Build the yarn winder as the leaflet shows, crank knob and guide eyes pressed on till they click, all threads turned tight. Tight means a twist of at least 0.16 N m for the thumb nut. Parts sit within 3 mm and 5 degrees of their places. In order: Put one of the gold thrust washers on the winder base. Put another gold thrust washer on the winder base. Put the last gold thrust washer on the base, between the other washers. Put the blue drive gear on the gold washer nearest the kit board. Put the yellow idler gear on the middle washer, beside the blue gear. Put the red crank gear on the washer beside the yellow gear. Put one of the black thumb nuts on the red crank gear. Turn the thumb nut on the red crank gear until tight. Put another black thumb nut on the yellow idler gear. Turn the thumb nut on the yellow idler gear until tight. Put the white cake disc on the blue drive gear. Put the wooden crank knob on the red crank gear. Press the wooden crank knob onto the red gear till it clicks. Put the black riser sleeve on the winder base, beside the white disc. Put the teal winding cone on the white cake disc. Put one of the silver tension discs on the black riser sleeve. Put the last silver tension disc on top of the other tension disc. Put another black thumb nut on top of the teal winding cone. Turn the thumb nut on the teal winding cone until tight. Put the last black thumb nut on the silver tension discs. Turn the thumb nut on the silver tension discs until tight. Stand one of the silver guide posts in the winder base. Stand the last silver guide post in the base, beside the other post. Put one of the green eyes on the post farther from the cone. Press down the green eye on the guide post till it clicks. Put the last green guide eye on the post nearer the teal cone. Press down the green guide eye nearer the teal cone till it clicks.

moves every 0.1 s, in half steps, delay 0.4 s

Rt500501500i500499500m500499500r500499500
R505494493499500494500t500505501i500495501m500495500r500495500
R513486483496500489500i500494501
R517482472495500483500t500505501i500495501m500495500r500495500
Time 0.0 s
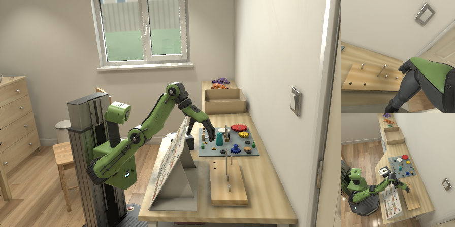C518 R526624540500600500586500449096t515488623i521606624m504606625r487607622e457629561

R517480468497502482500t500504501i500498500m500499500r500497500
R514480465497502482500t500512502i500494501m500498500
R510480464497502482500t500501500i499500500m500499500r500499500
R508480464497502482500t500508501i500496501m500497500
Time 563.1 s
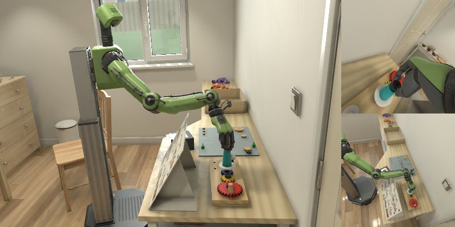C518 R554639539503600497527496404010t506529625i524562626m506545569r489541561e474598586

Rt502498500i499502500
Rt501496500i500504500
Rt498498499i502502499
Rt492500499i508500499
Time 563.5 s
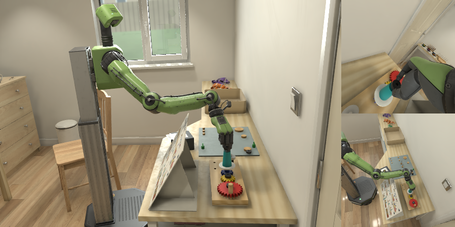C518 R554639539503600497527496404014t514526625i515565626m506545569r489541561e474598586

Rt486504500i513496500
Rt486507500i514493500
Rt492508500i508492500
Rt501511500i499490499
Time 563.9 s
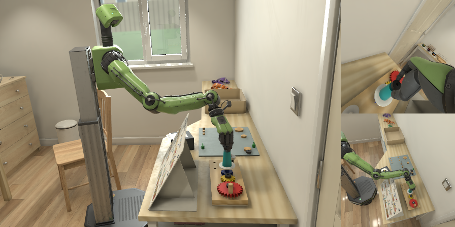C518 R554639540503600497527496404018t514523624i517568625m506545569r489541561e474598586

Rt509514499i493487497
Rt512515498i492485495
Rt513509499i493488496
Rt513509499i493488495
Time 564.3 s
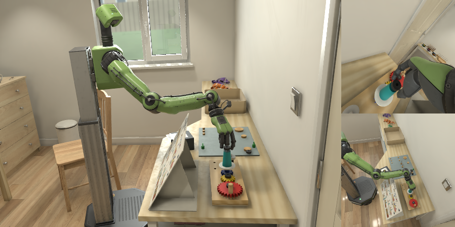C518 R554639540503600497527496404008t499530624i531560625m506545569r489541561e474598586

Rt514510498
Rt513511497i493487494
Rt513512496i493487494
Rt512514495i493486494
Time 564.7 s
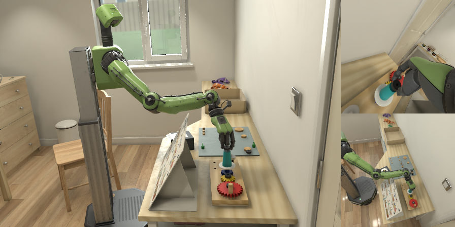C518 R554639540503600497527496404005t502532625i529560626m506545569r489541561e474598586

Rt511515495
Rt510516495i497485495
Ri498485495
Rt502499500i497502500
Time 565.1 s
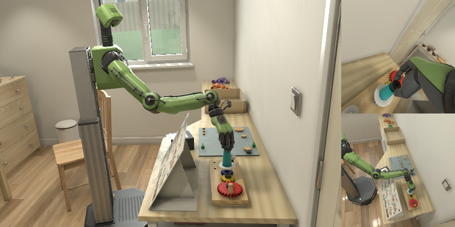C518 R554639539503600497527496404011t509528625i523563626m506545569r489541561e474598586

Rt500496500i499504500
Rt498496500i501504500
Rt494498499i506502499
Rt488502500i511498500
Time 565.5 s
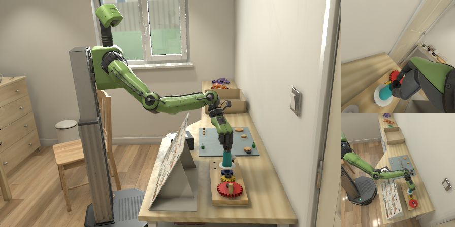C518 R554639539503600497527496404013t516527625i516564626m506545569r489541561e474598586

Rt485506500i514494500
Rt488508500i510492500
Rt497510500i503491499
Rt506513499i495488497
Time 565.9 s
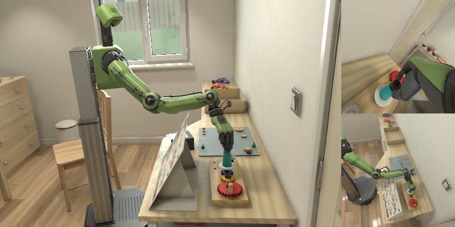C518 R554639540503600497527496404018t509524624i522567625m506545569r489541561e474598586

Rt512515498i492486495
Rt513509499i493488496
Rt513508499i494489496
Rt513508498i494489495
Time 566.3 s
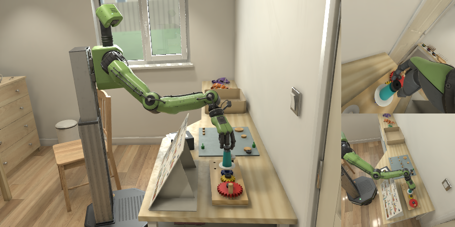C518 R554639540503600497527496404004t499533625i531559625m506545569r489541561e474598586

Rt513510497i493488495
Rt513511497i493488495
Rt513512496i493488495
Rt512514496i494487495
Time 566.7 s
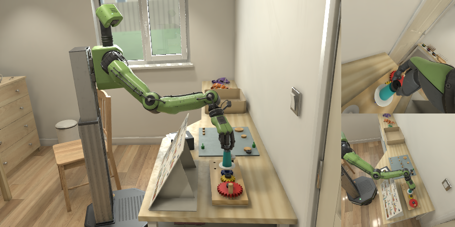C518 R554639539503600497527496404005t504532625i528559625m506545569r489541561e474598586

Rt511515495i495486494
Rt509516495i497485495
Rt503500499i497501499
Rt501497500i499504500
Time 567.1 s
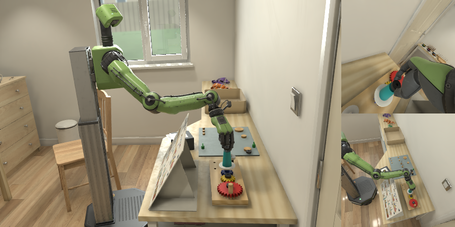C518 R554639539503600497527496404011t509528625i522562626m506545569r489541561e474598586

Rt500496500i500505500
Rt497497500i504503500
R500500500t490500500i509500500
Rt486505500i514495500
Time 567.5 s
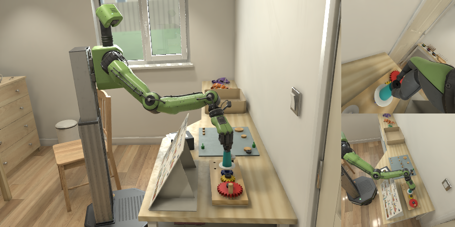C518 R554639539503600497527496404015t515525625i515566625m506545569r489541561e474598586

Rt486508500i513492500
Rt493509499i506492499
Rt503511499i498489498
Rt510514498i492486496
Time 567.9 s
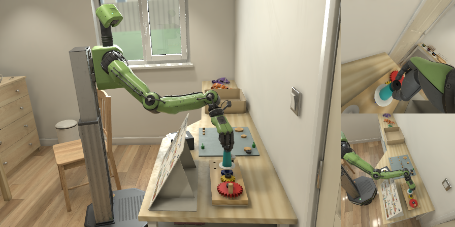C518 R554639540503600497527496404018t509523625i522568625m506545569r489541561e474598586

Rt511514498i492486495
Rt513509499i494489496
Ri494489496
Rt514509498i494489495
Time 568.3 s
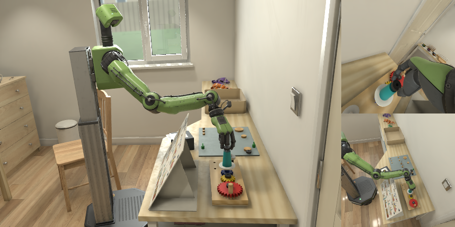C518 R554639540503600497527496404003t500533624i530558625m506545569r489541561e474598586

Rt514510497i493488495
Rt514512496i493488494
Rt513513496i493487495
Rt513515496
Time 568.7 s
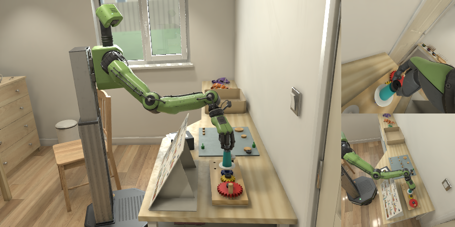C518 R554639539503600497527496404005t503532625i527559625m506545569r489541561e474598586

Rt511516495i497485495
Ri499485495
Rt503499499i498502499
Rt501496500i499505500
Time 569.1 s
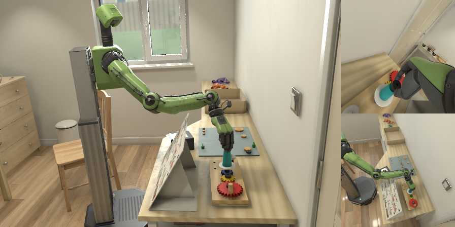C518 R554639539503600497527496404012t511527625i519563626m506545569r489541561e474598586

Rt499497500i501504500
Rt493499500i506501500
Rt487503500i512497500
Rt485507500i514494500
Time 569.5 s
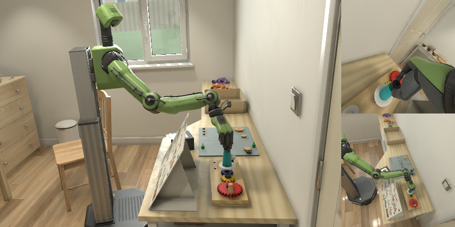C518 R554639539503600497527496404015t514525624i515565625m506545569r489541561e474598586

Rt490508500i510492500
Rt500510500i502491499
Rt508513499i494487497
Rt512515498i492485495
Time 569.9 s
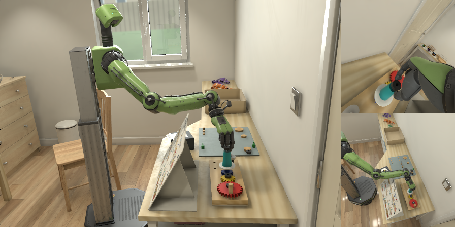C518 R554639540503600497527496404016t505524625i525566625m506545569r489541561e474598586

Rt513510499i493488496
Rt513509499
Rt513510498i493488495
Rt513511497i492488494
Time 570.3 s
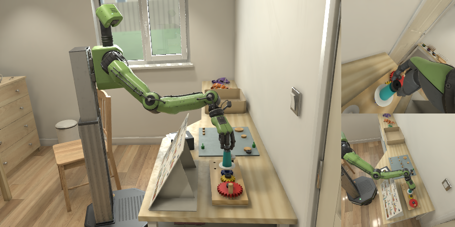C518 R554639540503600497527496404004t501533625i529558625m506545569r489541561e474598586

Rt514512496
Rt514513496i493487494
Rt514515495i495486494
Ri495485494
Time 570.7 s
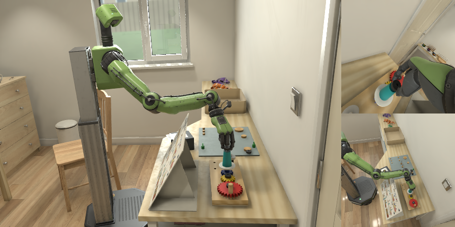C518 R554639539503600497527496404006t503531625i527560626m506545569r489541561e474598586

Ri498484495
Rt503500500i498500500
Rt501497500i500504500
Rt500496500
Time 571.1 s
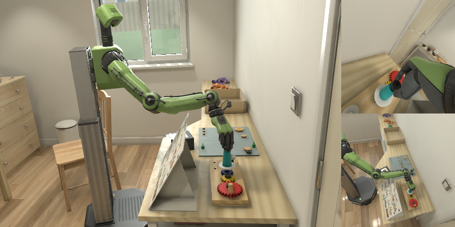C518 R554639539503600497527496404013t511527625i519564625m506545569r489541561e474598586

Rt496498499i505502499
Rt489501500i510499500
Rt485506500i514495500
Rt487508500i512493500
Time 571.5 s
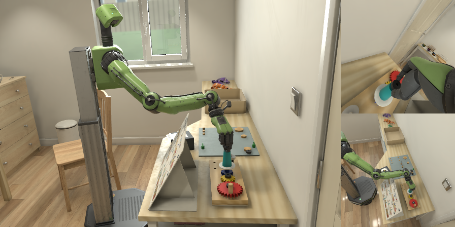C518 R554639539503600497527496404017t515524625i515567625m506545569r489541561e474598586

Rt496509499i505491499
Rt505512499i497488498
Rt511515498i492485496
Rt513510499
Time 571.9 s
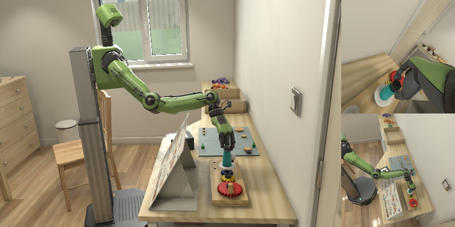C518 R554639540503600497527496404012t500527625i530563625m506545569r489541561e474598586

Rt513509499i493489496
Ri493489495
Rt513510498i493489495
Rt512512497i493488495
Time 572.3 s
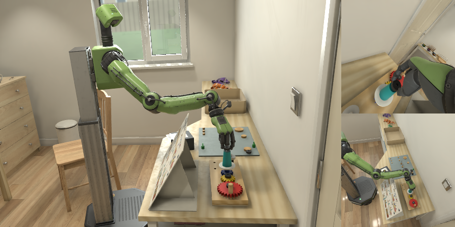C518 R554639540503600497527496404003t501534624i529558625m506545569r489541561e474598586

Rt513513496i494487495
Rt512514495i494487494
Rt511515495i495486494
Rt510516495
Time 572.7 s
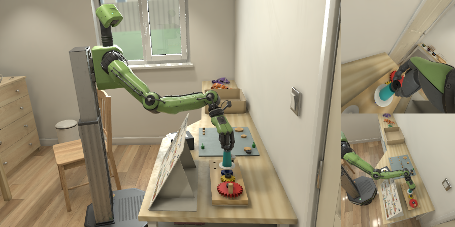C518 R554639539503600497527496404009t506530625i525561626m506545569r489541561e474598586

Rt503500500i497501500
Rt501497500i499503500
Rt500496500i499505500
Rt498497500i502503500
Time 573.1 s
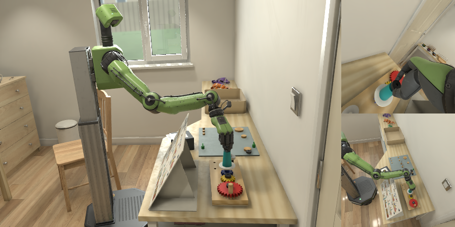C518 R554639539503600497527496404012t513527625i517563625m506545569r489541561e474598586

Rt492500500i508501500
Rt486504500i513496500
Rt485507500i513493500
Rt492508499i508492499
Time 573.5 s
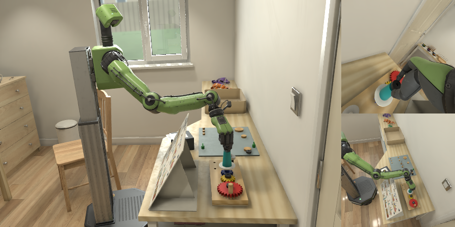C518 R554639540503600497527496404018t515524625i515567625m506545569r489541561e474598586

Rt501511499i500490498
Rt509514498i493486496
Rt512514498i492485496
Rt513509499i494489496
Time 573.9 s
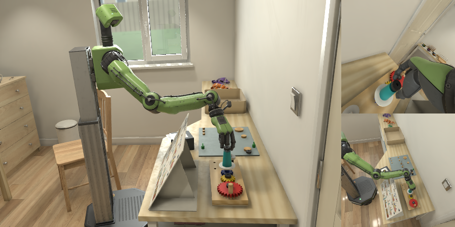C518 R554639540503600497527496404012t500527625i530563626m506545569r489541561e474598586

Ri494489496
Rt513509498i493489495
Rt513510497i492489495
Rt514512496
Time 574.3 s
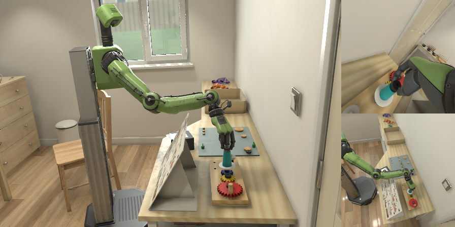C518 R554639540503600497527496404003t502534624i529558625m506545569r489541561e474598586

Rt513513496i494487495
Rt512515495i495486494
Rt511516495
Ri498485495
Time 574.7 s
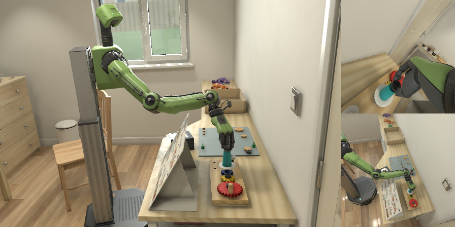C518 R554639539503600497527496404008t506530625i524561626m506545569r489541561e474598586

Rt502499500i498502500
Rt501496500i499505500
Rt499496500
Rt494498500i505502500
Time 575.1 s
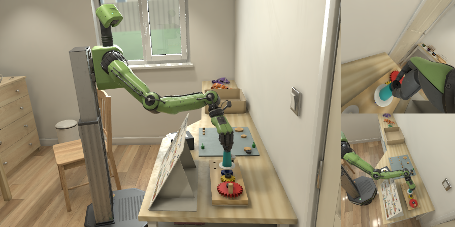C518 R554639539503600497527496404012t514527625i517563625m506545569r489541561e474598586

Rt488502500i511498500
Rt485506500i514494500
Rt489508499i511492499
Rt497510500i503491499
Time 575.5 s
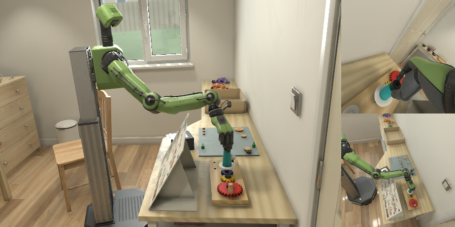C518 R554639540503600497527496404019t513523625i517568625m506545569r489541561e474598586

Rt507513499i496488497
Rt512515498i492486496
Rt513509499i493488496
Rt513509499
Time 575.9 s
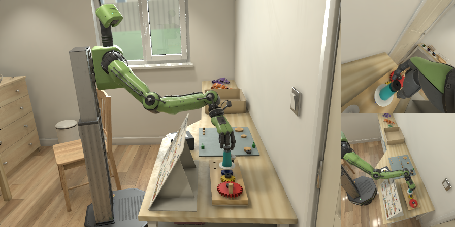C518 R554639540503600497527496404009t499529624i531561625m506545569r489541561e474598586

Rt513509498i494489495
Rt513510497i493489495
Rt513511497i492488495
Rt514513496i493488495
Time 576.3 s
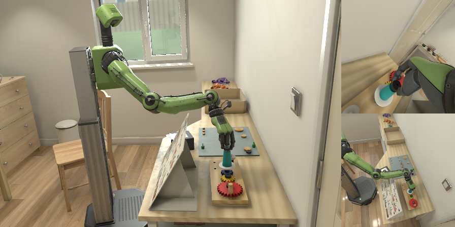C518 R554639539503600497527496404004t502532625i529558625m506545569r489541561e474598586

R498500501i494487495
Rt512516495
Rt510517495i497485495
Rt504500499i497501499
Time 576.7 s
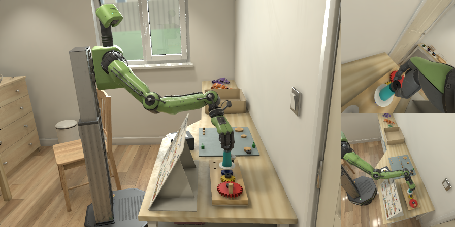C518 R554639539503600497527496404010t506529625i523561626m506545569r489541561e474598586

Rt502497499i498503499
Rt501497499i500504499
Rt497498500i503503500
Rt491501500i509500500
